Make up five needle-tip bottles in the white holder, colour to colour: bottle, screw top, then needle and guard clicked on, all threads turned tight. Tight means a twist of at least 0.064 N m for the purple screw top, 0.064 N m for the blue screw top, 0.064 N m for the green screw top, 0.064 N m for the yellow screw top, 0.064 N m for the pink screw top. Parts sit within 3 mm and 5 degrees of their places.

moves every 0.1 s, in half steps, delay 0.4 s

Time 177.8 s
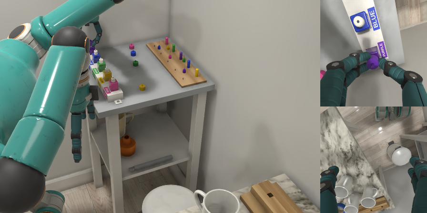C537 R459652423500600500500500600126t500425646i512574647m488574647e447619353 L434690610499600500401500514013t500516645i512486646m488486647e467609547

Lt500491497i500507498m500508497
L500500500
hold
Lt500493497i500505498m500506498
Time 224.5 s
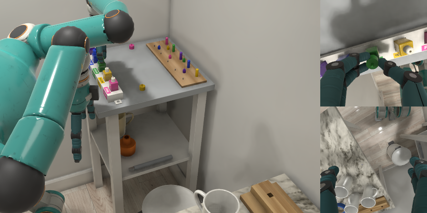C537 R459652423500600500500500600126t500425646i512574647m488574647e447619353 L449689577500600500508500400013t500516645i512486646m488485647e474625507

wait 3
L498500500500540500500t500491497m500509497
L498500500500582498500
L498502500500596498500
L500500500500596500500e485464501
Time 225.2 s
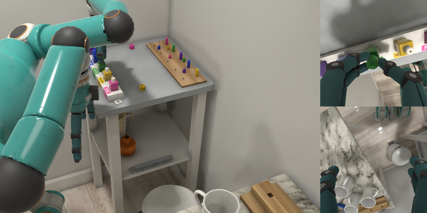C537 R459652423500600500500500600126t500425646i512574647m488574647e447619353 L449689577500600500508500400013t500516645i512486646m488485647e475625507

L500500500500596500500
L500502500500596500500
L498502500500596500500e483464504
L500500500500596500500
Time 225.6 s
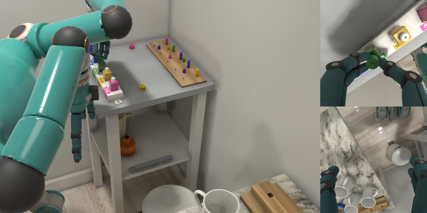C537 R459652423500600500500500600126t500425646i512574647m488574647e447619353 L449689577500600500460500408013t500516645i512486646m488485647e473620507

L500500500500596500500
L500502502500596500500e493486505
L500502502500596498500
L502500502500596498500
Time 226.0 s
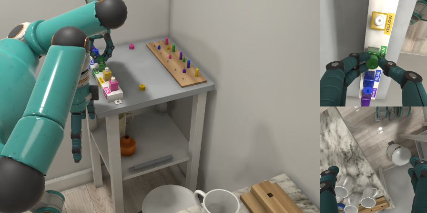C537 R459652423500600500500500600126t500425646i512574647m488574647e447619353 L449690577500600500409500459013t500516646i512486646m488485647e469612508

L500500500500596500500
L500502500500590500500
L502502500500556500500
L502500500500520500500
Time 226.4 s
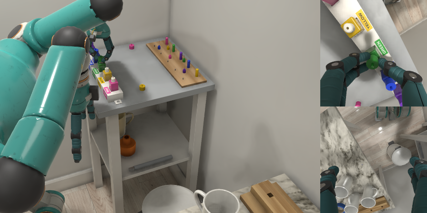C537 R459652423500600500500500600126t500425646i512574647m488574647e447619353 L449690577500600500408500539013t500516646i512486646m488485647e465605509

hold
hold
L500502500500498500500t500493497i500504499m500507497
Lt500498499i500501500m500502499
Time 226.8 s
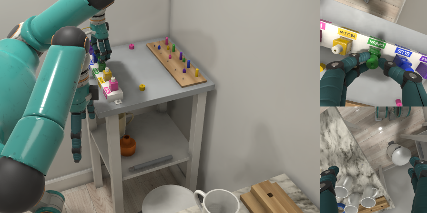C537 R459652423500600500500500600126t500425646i512574647m488574647e447619353 L449690578500600500439500579013t500516646i512486646m488485647e462600511

L500500500500496500500t500501500i500499500m500499500
L500500500500492500500t500502500i500498500m500498500
L500502500500482500500t500503500i500496500m500497500
L500500500500466500500t500504500i500495500m500496500
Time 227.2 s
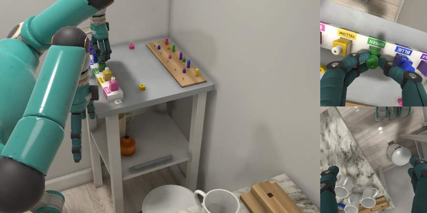C537 R459652423500600500500500600126t500425646i512574647m488574647e447619353 L449690578500600500440500580013t500516645i512486646m488485647e462600511

L500500500500434500500t500505500i500494500m500495500
L498500498500408500500i500496500
L500500498500396500500t500502500m500498500
L500500498500394502500
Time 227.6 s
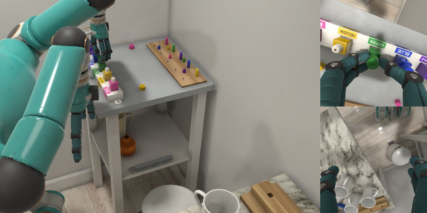C537 R459652423500600500500500600126t500425646i512574647m488574647e447619353 L449690578500600500434500575018t500518646i512484646m488483647e463601511

L500500500500394502500e520538494
L500500500500392500500
L502500500500392500500
L500502500500394500500
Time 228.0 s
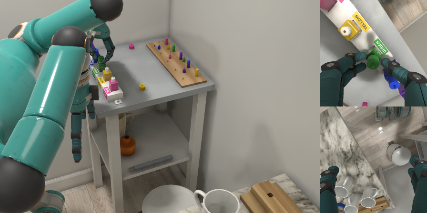C537 R459652423500600500500500600126t500425646i512574647m488574647e447619353 L449690577500600500402500522027t500523646i512479646m488479647e468609508

L502502500500394500500
L502500500500394500500e510528500
L502500500500394500500
L500500500500392500500
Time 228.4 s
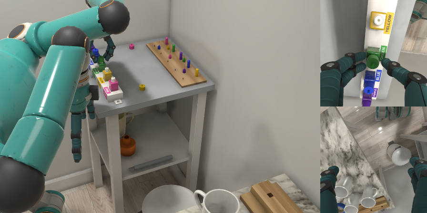C537 R459652423500600500500500600126t500425646i512574647m488574647e447619353 L449690577500600500417500444027t500523646i512479646m488478647e472619507

L500500500500392500500
L502500500500394500500
L502500500500394500500
L500500502500394500500e506524508
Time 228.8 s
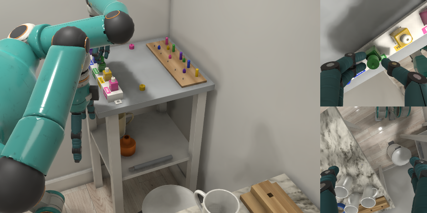C537 R459652423500600500500500600126t500425646i512574647m488574647e447619353 L449690577500600500484500401027t500523646i512479646m488478647e475626507

L500500502500394500500
L500500502500392500500
L500500502500392500500
L500500502500394500500
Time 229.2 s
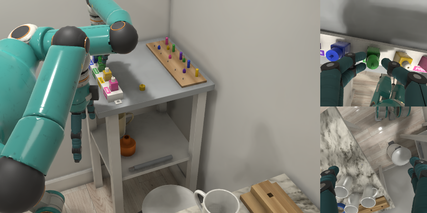C537 R459652423500600500500500600126t500425646i512574647m488574647e447619353 L450690577500600500561500420027t500523646i512479646m488478647e477635508

L500500502500394500500e504522509
L500500502498392500500e502494502
L498500502500392500500e498488502
L498500500500394500500
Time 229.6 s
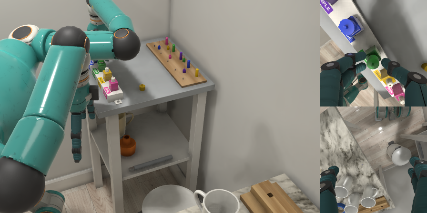C537 R459652423500600500500500600126t500425646i512574647m488574647e447619353 L450690577500600500599500490027t500523646i512479646m488478647e479641509

L498502500500394500500e500500500
L498502500500394502500e498492500
L498498500500392500500
L500500500500400500500
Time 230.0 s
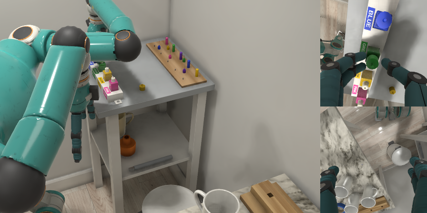C537 R459652423500600500500500600126t500425646i512574647m488574647e447619353 L449690578500600500576500565027t500523646i512479646m488478647e479642510

L500502500500438500500
hold
hold
L500500500498500500500
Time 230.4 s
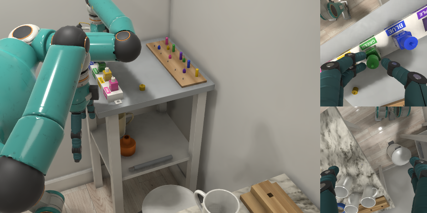C537 R459652423501600500500500600126t500425646i512574647m488574647e447618353 L449689578500600501505499600027t500523646i512479646m488478647e479643510

L500500500
Lt500495500i500504500m500504500
L500500500500502500500m500505500
Lt500495500i500504500m500505500
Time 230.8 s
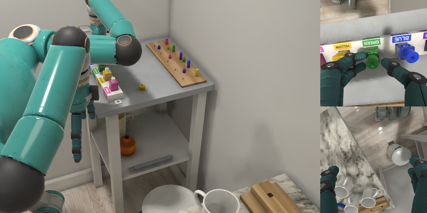C537 R459652423500600500500500600126t500425646i512574647m488574647e447618353 L449690578500600501478499597027t500523646i512479646m488478647e480646511

L500500500500504500500t500495500i500504500m500505500
L500500500500506500500t500495500i500504500m500505500
L500500500500514500500t500497500i500504500m500501500
L500500500500528500500t500498499i500501500m500502499
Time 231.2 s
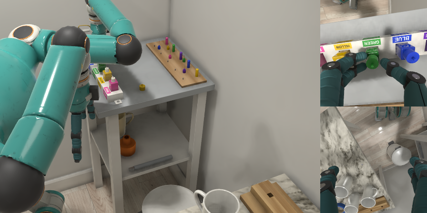C537 R459652423500600500500500600126t500425646i512574647m488574647e447618353 L449690578500600500478500597022t500520646i512481646m488481647e480646511

L500500500500560500500t500493497i500504499m500506498e497480493
L502500500502592500500t500488495i500507497m500510497
L502500500502604500500t500485494i500510496m500512496
L502500500500606500500t500486494e495472493
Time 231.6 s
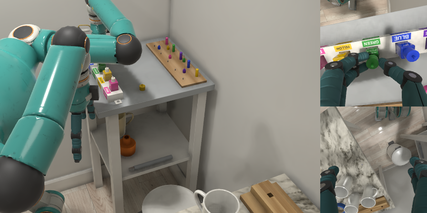C537 R459652423500600500500500600126t500425646i512574647m488574647e447618353 L449690578500600500484500599016t500517646i512484647m488484647e480645511

L502500498500608500500t500486494i500510496m500512495
L500500498500608498500e494468492
L500500498500608498500
L500500498500608500500e491468494
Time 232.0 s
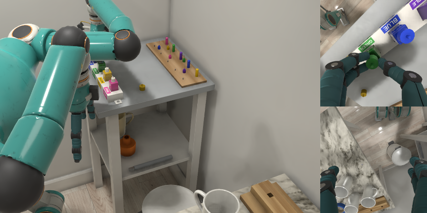C537 R459652423500600500500500600126t500425646i512574647m488574647e447618353 L449690578500600500552500586013t500515645i512485646m488485647e479639510

L502500500500608500500
L500500500500608500500
L500500498502608498500e487464493
L500500498500606498500
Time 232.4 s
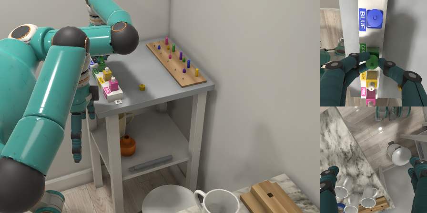C537 R459652423500600500500500600126t500425646i512574647m488574647e447619353 L449690578500600500595500530012t500515645i512485646m488485647e478634509

L498500498500606500500
L498500498500608500500e486464497
L500500498500608500500
L500500500500608498500
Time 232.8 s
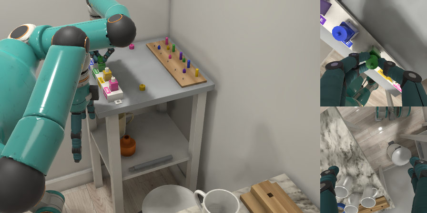C537 R459652423500600500500500600126t500425646i512574647m488574647e447619353 L450690577500600500587500451012t500515645i512485646m488485647e475627507

L498500500500608498500e481456502
L498500500500606500500
L498500500500606500500
L500500500500608500500
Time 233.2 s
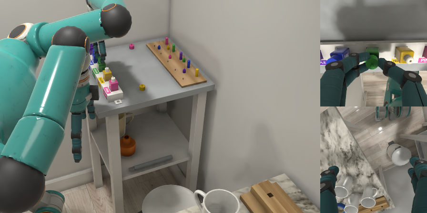C537 R459652423500600500500500600126t500425646i512574647m488574647e447619353 L449690577500600500524500403012t500515645i512485646m488485647e473619507

L500500500500608500500e489480502
L500500500500608498500e496490501
L500500500500608498500e500500500
L500500502500608500500e498496502
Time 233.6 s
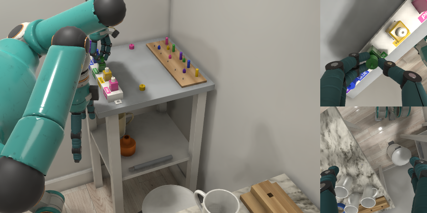C537 R459652423500600500500500600126t500425646i512574647m488574647e447619353 L449690577500600500445500416012t500515645i512485646m488485647e469611508

L500500502500608500500e500498502
L500500502500608498500
L500500502500606500500
L500500500500600500500
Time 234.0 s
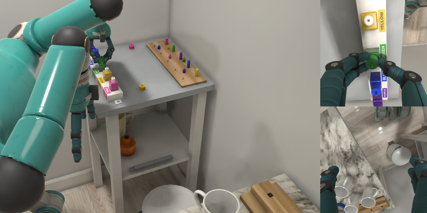C537 R459652423500600500500500600126t500425646i512574647m488574647e447619353 L449690577500600500401500483012t500515645i512485646m488485647e467608509

L500500500500562500500
L500500500500522500500
hold
hold
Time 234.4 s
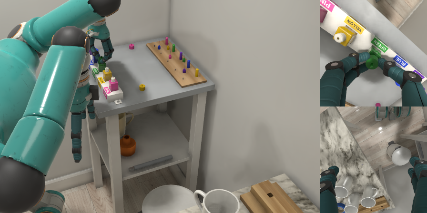C537 R459652423500600500500500600126t500425646i512574647m488574647e447619353 L449690578500600500420500560012t500515645i512485646m488485647e465604510

L500500498500498500500t500490496i500507498m500509497
L500500498500496500500t500496499i500502499m500503499
L500500500500496500500t500501500i500499500m500499500
L500500500500494500500t500502500i500498500m500498500
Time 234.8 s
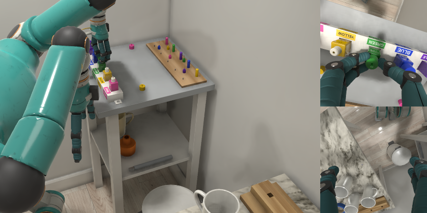C537 R459652423500600500500500600126t500425646i512574647m488574647e447619353 L449691578500600500440500580012t500515645i512485646m488485647e463601511

L500500500500482500500t500503500i500497500m500497500
L500500500500464500500t500504500i500496500m500496500
L500500500500436500500t500506500i500494500m500495500
L500500500500412500500i500497500m500497500
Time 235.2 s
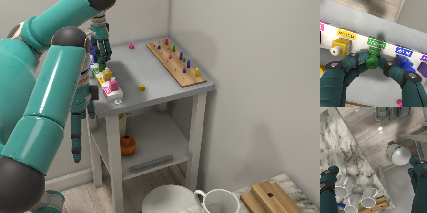C537 R459652423500600500500500600126t500425646i512574647m488574647e447619353 L449690578500600500439500579014t500516646i512484646m488484647e463602511

L500500498500400500500t500503500e520536492
L500500498500398500500
L500500498500398500500
L500502500500398500500
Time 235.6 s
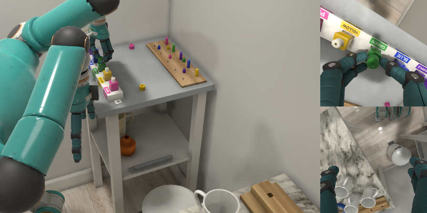C537 R459652423500600500500500600126t500425646i512574647m488574647e447619353 L449690578500600500418500558023t500520646i512480646m488480647e466605510

L500500500500398500500
L500500500498398500500e515532499
L500500500498398500500
L502500500500398500500
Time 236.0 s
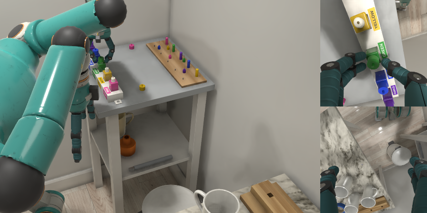C537 R459652423500600500500500600126t500425646i512574647m488574647e447619353 L449690577500600500401500485027t500523646i512479646m488479647e470614507

L502500500500398500500e511530498
L502500500500398500500
L502500500500398500500
L502500500500398500500
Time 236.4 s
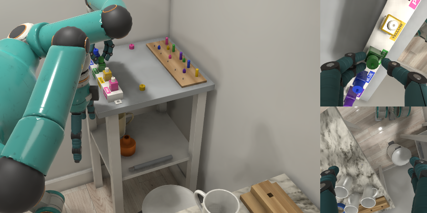C537 R459652423500600500500500600126t500425646i512574647m488574647e447619353 L449690577500600500440500420027t500523646i512479646m488479647e474622507

L500500500498398500500e509528506
L500500502498396500500
L500500502500396500500e507528506
L500502502500398502500
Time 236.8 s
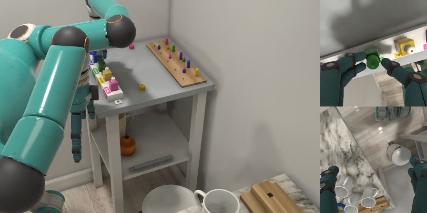C537 R459652423500600500500500600126t500425646i512574647m488574647e447619353 L449690577500600501514501401027t500523646i512479646m488479647e476629507

L500502502500398502500
L500500502500398500500e505522507
L500500502500398500500
L500500502500398500500
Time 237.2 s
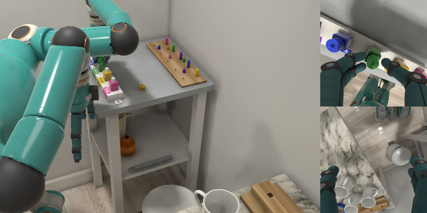C537 R459652423500600500500500600126t500425646i512574647m488574647e447619353 L450690577500600500580500440027t500523646i512479646m488479647e478636508

L500500502500398500500e503514505
L498500500500396500500e498490500
L498500500500396500500
L498500500500398500500e501512504
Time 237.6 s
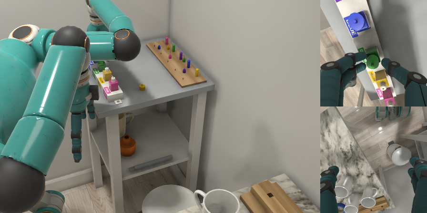C537 R459652423500600500500500600126t500425646i512574647m488574647e447619353 L449690578500600500599500513027t500523646i512479646m488479647e479642510

L498500500500398500500e500500502
L500500500498406500500e500490500
L500500500498442500500
L500500500500480500500
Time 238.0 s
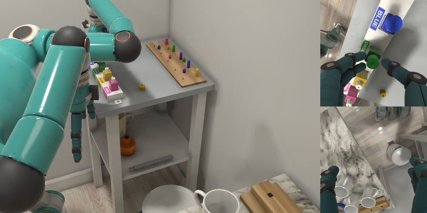C537 R459652423500600500500500600126t500425646i512574647m488574647e447619353 L449690578500600500561500579027t500523646i512479646m488479647e479644510

hold
hold
Lt500495500i500504501m500505500
L500500500500502500500m500506500
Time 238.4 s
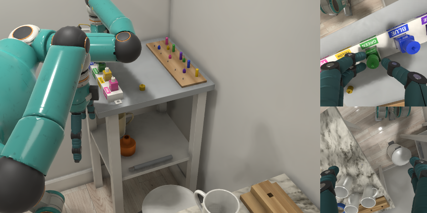C537 R459652423500600500500500600126t500425646i512574647m488574647e447619353 L449690578501600500502500600027t500523646i512479646m488479647e480643511

L500500500500504500500t500494500i500505500
L500500500500506500500t500494500i500506500m500506500
L500500500500514500500t500494500i500506500m500506500
L500500500500528500500t500500499i500506500m500501500e498488498
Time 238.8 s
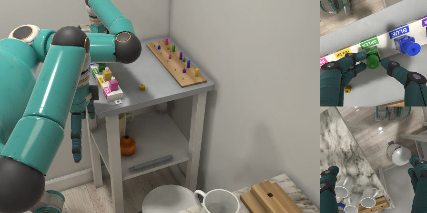C537 R459652423500600500500500600126t500425646i512574647m488574647e447619353 L449690578500600500501500600024t500521646i512480647m488480647e479644510

L500500500500560500500t500496498i500503498m500504498
L502500500500590500500t500490496i500506497m500507497
L502500500500604500500t500484494i500509496m500511496e494468492
L500500500500608500500t500484494i500510496m500511496
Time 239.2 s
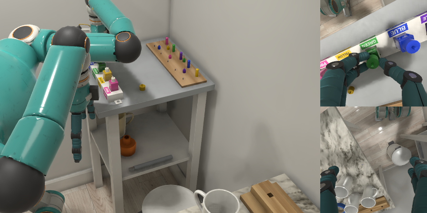C537 R459652423500600500500500600126t500425646i512574647m488574647e447619353 L449690578500600500510500600015t500517647i512485648m488485648e479643510

L500500500502608498500i500511496
L502502498502606498500e492474492
L502500498500606500500m500511496
L500500498500608500500e491468496
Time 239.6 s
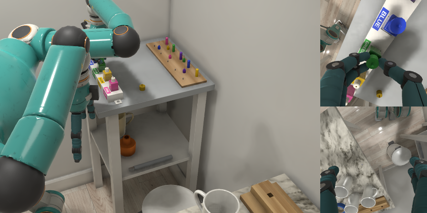C537 R459652423500600500500500600126t500425646i512574647m488574647e447619353 L449690578500600500570500571013t500516646i512485647m488486647e478638509

L500500498500608500500
L500500498500608500500e489466495
L500500498500608498500
L500500498500606498500
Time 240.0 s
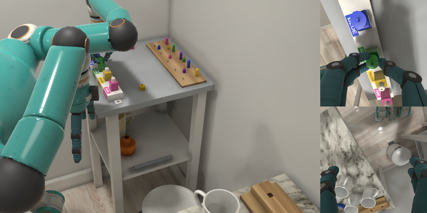C537 R459652423500600500500500600126t500425646i512574647m488574647e447619353 L449691578500600500600500498013t500515646i512485647m488486647e477632508

L500500500500606500500e486462499
L498500500500608500500
L498500498500608498500
L498500498500606498500e483462502
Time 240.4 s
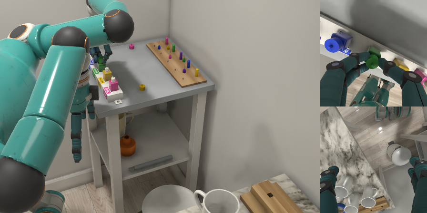C537 R459652423500600500500500600126t500425646i512574647m488574647e447619353 L450691577500600500567500426013t500515646i512485647m488486647e475624507

L500500500500606500500
L500500500500608500500e480460506
L498500500500608500500
L498500500500606498500e493486503
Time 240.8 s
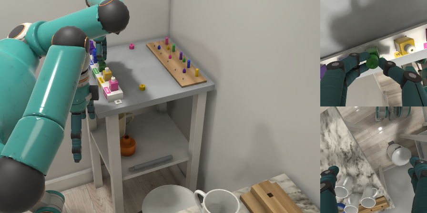C537 R459652423500600500500500600126t500425646i512574647m488574647e447619353 L449691577500600500492500400013t500515646i512485647m488486647e471616507

L500500500500606500500
L500500500500604500500e500500500
L500500500500582500500
L500500500500558500500
